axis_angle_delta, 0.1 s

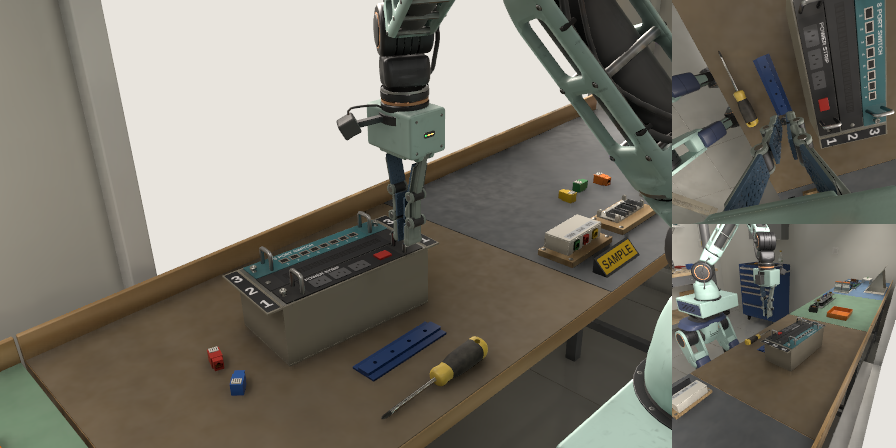R 477 -39 188, 0 0 -100, 99 -10 0, 9. Base. Camera -154 602 639, 70 -57 -44, -65 -76 -6

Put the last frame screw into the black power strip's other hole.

position: 4.0 -4.3 1.3; rotation: 0.41 0.86 -0.30 0.4; gripper: 0.0
base: 0.0 0.0 0.0
